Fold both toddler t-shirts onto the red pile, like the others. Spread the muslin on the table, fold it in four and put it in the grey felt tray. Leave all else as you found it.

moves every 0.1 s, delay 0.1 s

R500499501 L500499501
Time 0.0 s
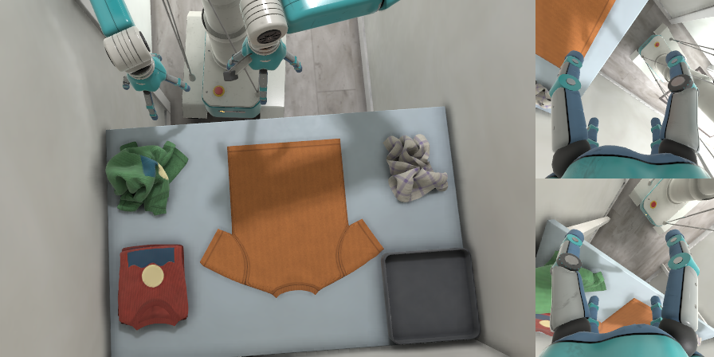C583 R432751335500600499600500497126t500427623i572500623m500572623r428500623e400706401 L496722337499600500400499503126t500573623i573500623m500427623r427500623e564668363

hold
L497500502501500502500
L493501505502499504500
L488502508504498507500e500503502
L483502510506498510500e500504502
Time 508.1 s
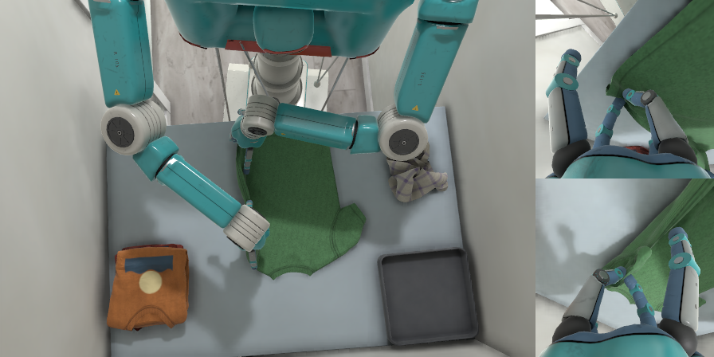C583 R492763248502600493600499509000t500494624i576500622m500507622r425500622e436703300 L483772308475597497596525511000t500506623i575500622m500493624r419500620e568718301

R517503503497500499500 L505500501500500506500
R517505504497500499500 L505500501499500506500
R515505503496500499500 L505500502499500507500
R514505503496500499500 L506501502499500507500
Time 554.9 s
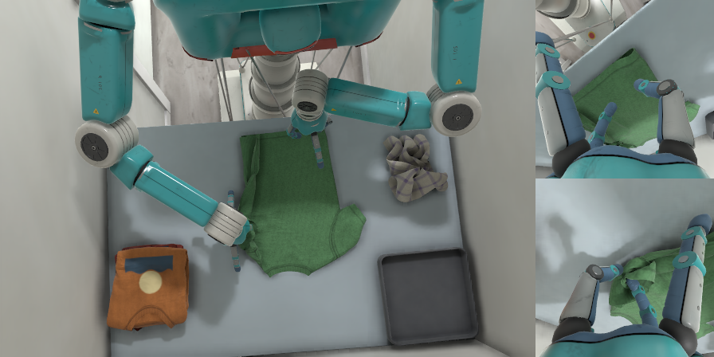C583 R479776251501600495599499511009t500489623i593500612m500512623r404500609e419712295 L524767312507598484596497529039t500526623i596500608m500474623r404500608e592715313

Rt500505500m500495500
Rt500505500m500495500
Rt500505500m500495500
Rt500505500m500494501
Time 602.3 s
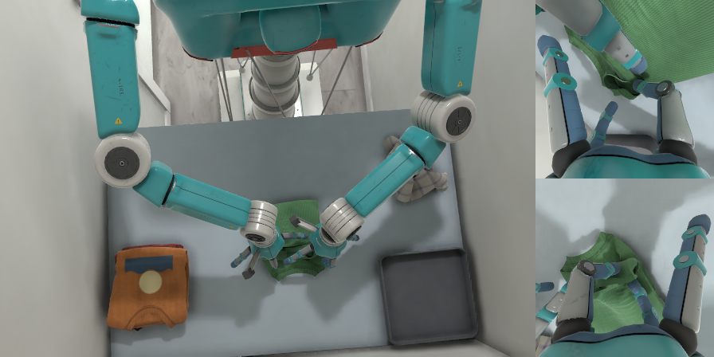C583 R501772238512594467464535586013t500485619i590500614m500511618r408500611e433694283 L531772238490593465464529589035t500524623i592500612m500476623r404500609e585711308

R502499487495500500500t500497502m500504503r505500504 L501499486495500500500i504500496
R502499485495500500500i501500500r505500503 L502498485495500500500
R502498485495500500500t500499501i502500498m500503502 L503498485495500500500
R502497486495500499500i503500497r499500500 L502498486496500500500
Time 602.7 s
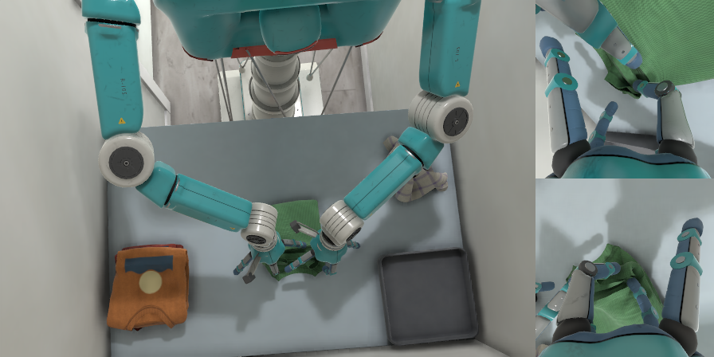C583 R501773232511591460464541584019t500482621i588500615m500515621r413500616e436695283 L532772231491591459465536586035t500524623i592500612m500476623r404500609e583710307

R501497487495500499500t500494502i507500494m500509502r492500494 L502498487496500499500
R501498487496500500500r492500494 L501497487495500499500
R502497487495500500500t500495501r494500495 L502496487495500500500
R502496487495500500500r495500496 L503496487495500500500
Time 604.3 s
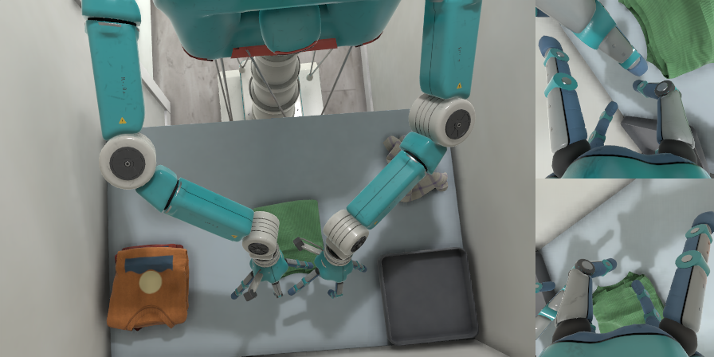C583 R503763220513583446465555576034t500476623i595500610m500524623r404500609e437691281 L533762220492583445465549580035t500524623i592500612m500476623r404500609e583707305

R501495504505502500500 L503496500
R502493507508503500500 L505494500500501500500
R503493510511504499500 L507492500
R503495513513504499500 L509489500500501501500
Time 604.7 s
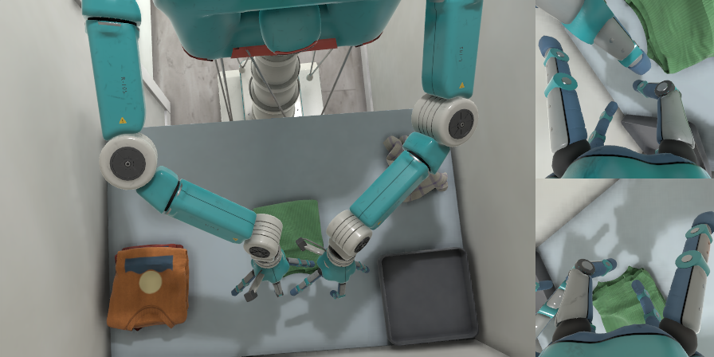C583 R504761223511589456469545583034t500476623i595500610m500524623r404500609e438689281 L535761220492583445466549580035t500524623i592500612m500476623r404500609e585706305

R505496516514505500500 L509487499e512493498
R507497519514505500500 L509485499500501500500
R508498520514505500500 L509483498500502501500
R510501523515504502500 L509482499500503502500
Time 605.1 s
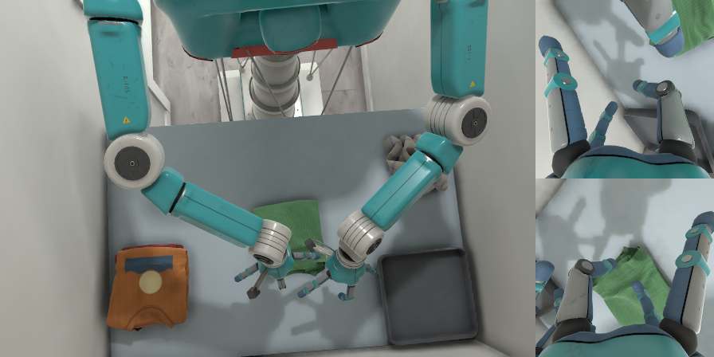C583 R506761231509596475475527593034t500476623i595500610m500524623r404500609e442688281 L539755219489583446467549581035t500524623i592500612m500476623r404500609e590703304

R512504525515504504500 L509480499499503502500
R513507526513503504500 L508480499499503502500
R513509524511503504500 L507480499500503502500
R510508520509502503500 L505483499500503501500
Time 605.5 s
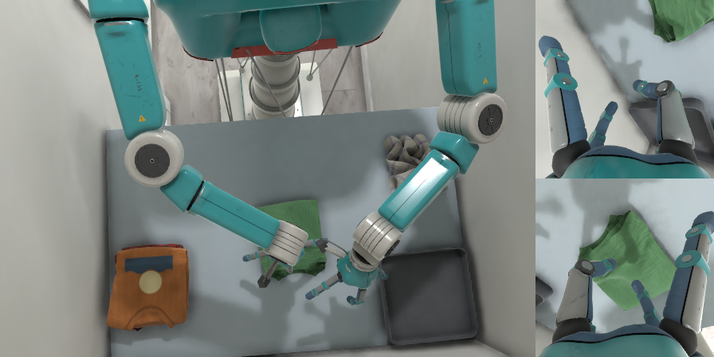C583 R511764242502600494479506598034t500476623i595500610m500524623r404500609e451690283 L543747218485582445469548582035t500524623i592500612m500476623r404500609e596701304

R507505514506501502500 L503488500
R503502507503501501500 L502494500
R501500503 L500497500
hold
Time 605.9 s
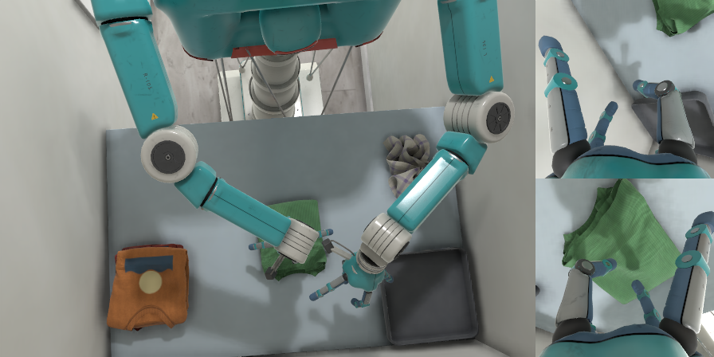C583 R513766246500600500480500598034t500476623i595500610m500524623r404500609e455692284 L544744218483582446470548582035t500524623i592500612m500476623r404500609e597699304

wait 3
Rt500479500i496500503m500514501r506500505
Rt500469501i486500510m500521503r515500511
Rt500469500i491500507m500521503r512500509
Rt500480499i496500503m500520500r510500507
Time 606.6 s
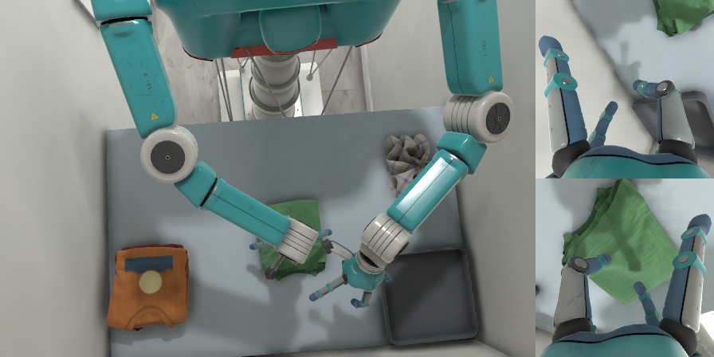C583 R513766246500600500480500598059t500460624i589500614m500533625r409500613e455692284 L544744218483582446470548582035t500524623i592500612m500476623r404500609e597699304

Rm500516498r507500504
Ri501500499m500514497r505500502
Rm500510498
Rr504500501
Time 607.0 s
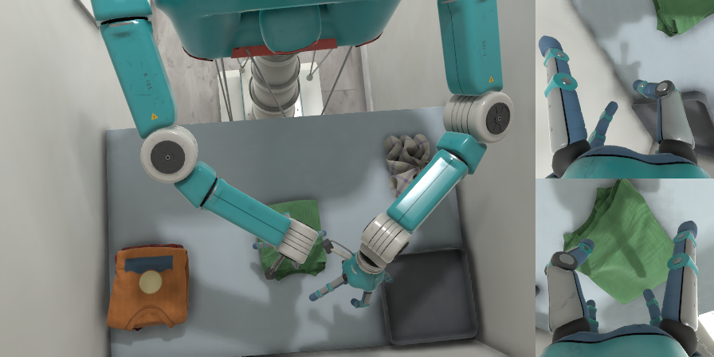C583 R513766246500600500480500598101t500441624i584500618m500556624r421500620e455692284 L544744218483582446470548582035t500524623i592500612m500476623r404500609e597699304

Ri503500498r506500502
Rr507500502
Rr507500502
Ri503500498r507500501
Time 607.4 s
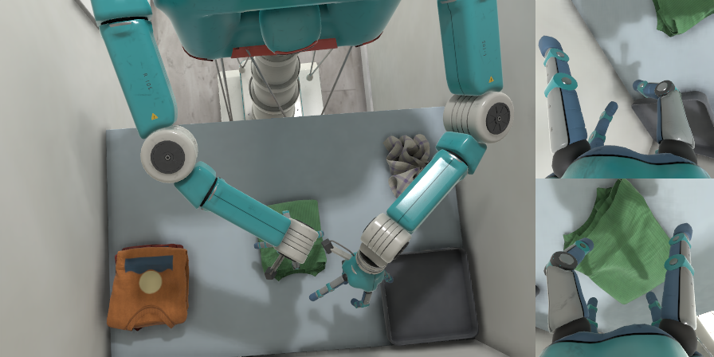C583 R513766246500600500480500598106t500440623i583500619m500559624r427500622e455692284 L544744218483582446470548582035t500524623i592500612m500476623r404500609e597699304

R500499501r507500501
R500503501r507500500
R500508501r507500500
R500510501r506500500
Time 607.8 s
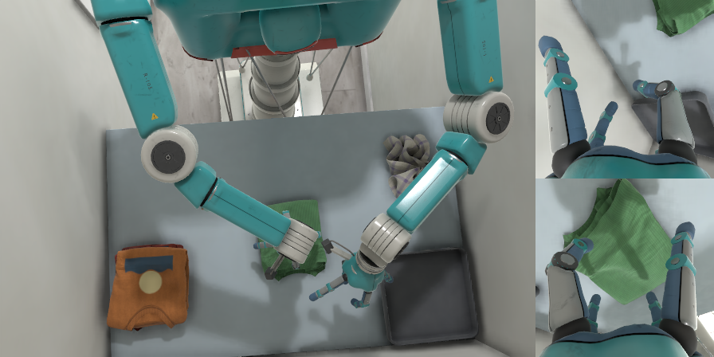C583 R513767246500600500480500598106t500440623i583500619m500559624r436500623e456693285 L544744218483582446470548582035t500524623i592500612m500476623r404500609e597699304

R500509501
R500509501
R500509501
hold
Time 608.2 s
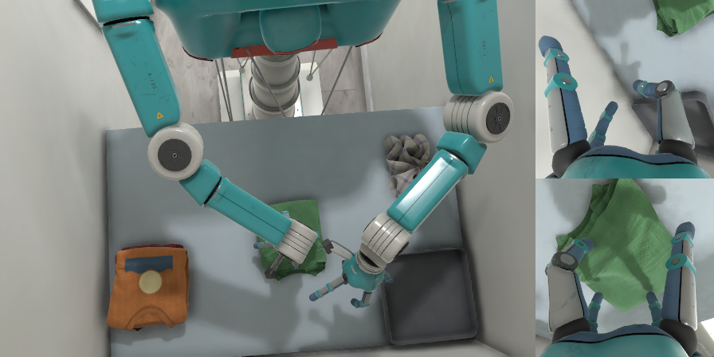C583 R513772246500600500480500598106t500440624i583500619m500559624r440500623e458695287 L544744218483582446470548582035t500524623i592500612m500476623r404500609e597699304

R500501501
hold
hold
R500498501
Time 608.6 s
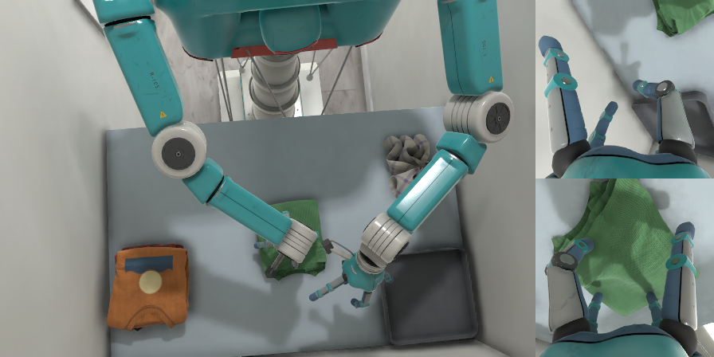C583 R513773246500600500480500598106t500440624i583500619m500559624r440500623e459695287 L544744218483582446470548582035t500524623i592500612m500476623r404500609e597699304

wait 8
Ri498500501
Ri500500499
hold
hold
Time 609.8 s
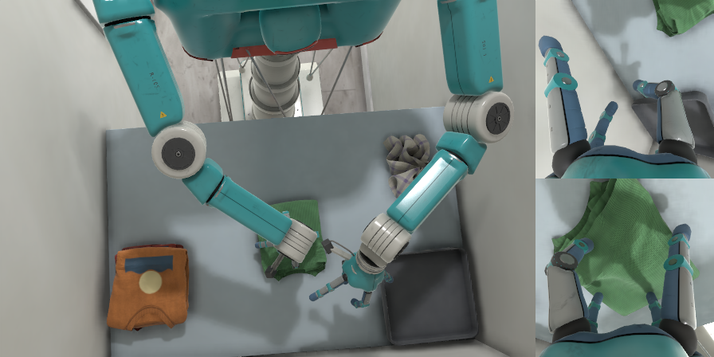C583 R513773246500600500480500598106t500440624i580500621m500559624r440500623e459695287 L544744218483582446470548582035t500524623i592500612m500476623r404500609e597699304

Ri505500497
Ri505500497
Ri504500497
Ri501500499
hold
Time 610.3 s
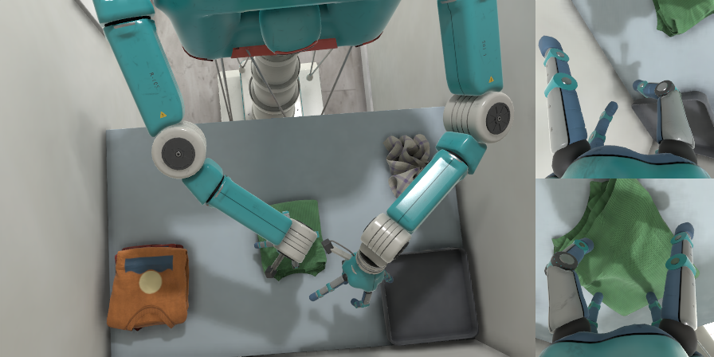C583 R513773246500600500480500598106t500440624i583500619m500559624r440500623e459695287 L544744218483582446470548582035t500524623i592500612m500476623r404500609e597699304

Ri503500498
hold
hold
Ri505500497
Ri499500500
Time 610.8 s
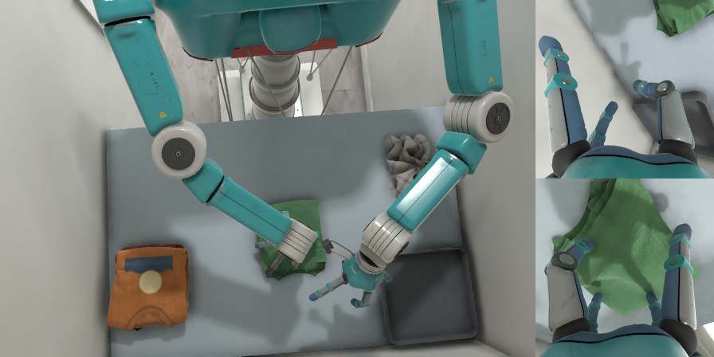C583 R513773246500600500480500598106t500440624i581500620m500559624r440500623e459695287 L544744218483582446470548582035t500524623i592500612m500476623r404500609e597699304

Ri482500508
Ri479500509
Ri478500508
Ri484500504
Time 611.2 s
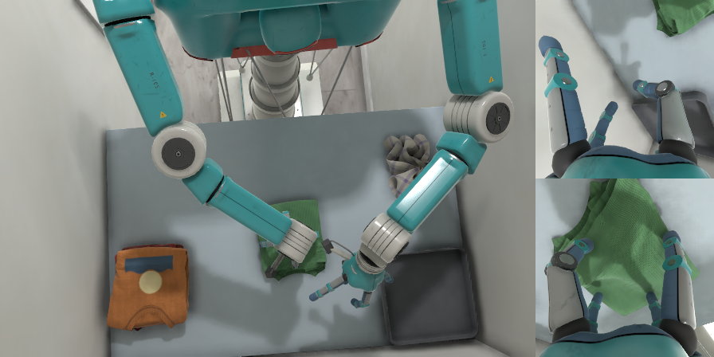C583 R513773246500600500480500598106t500440624i564500627m500559624r440500623e459695287 L544744218483582446470548582035t500524623i592500612m500476623r404500609e597699304

Ri489500502
Ri491500501
Ri492500500
Ri492500500
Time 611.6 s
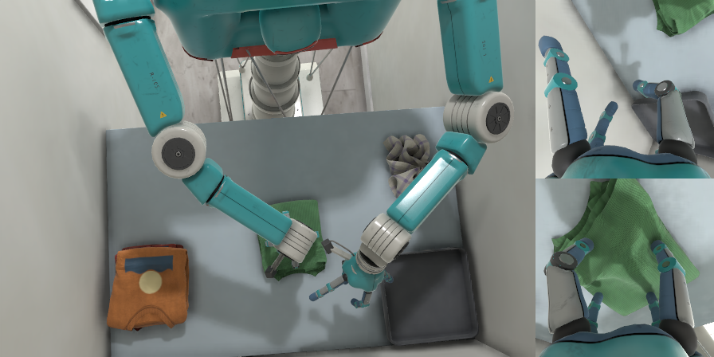C583 R513773246500600500480500598106t500440624i552500629m500559624r440500623e459695287 L544744218483582446470548582035t500524623i592500612m500476623r404500609e597699304

Ri493500499
Ri493500499
Ri493500499
Ri493500498
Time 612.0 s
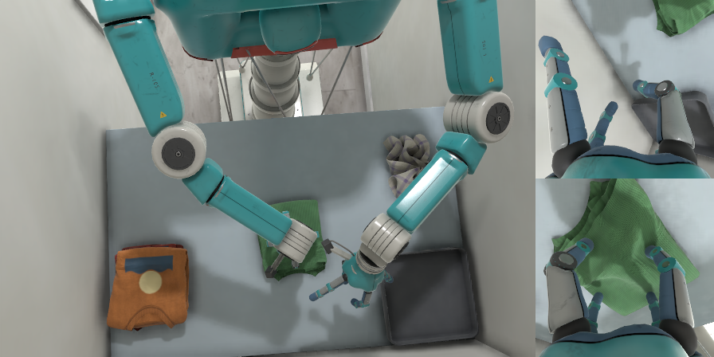C583 R513773246500600500480500598106t500440624i543500628m500559624r440500623e459695287 L544744218483582446470548582035t500524623i592500612m500476623r404500609e597699304

Ri493500498
Ri493500498
R500500501i493500497
R500503501i494500497
